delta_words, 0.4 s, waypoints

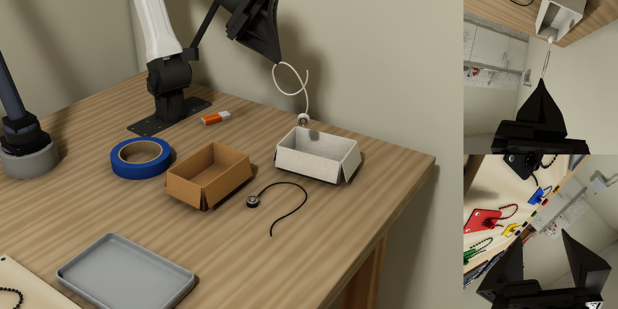R -409 422 408, 79 39 -47, 61 -56 56, 75. L 58 317 800, 76 58 -30, 37 -1 93, 0. Camera 517, -2 53 85, 100 3 0

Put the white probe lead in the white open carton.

L right 36 down 5 away 8 ccw 1 tipright 1
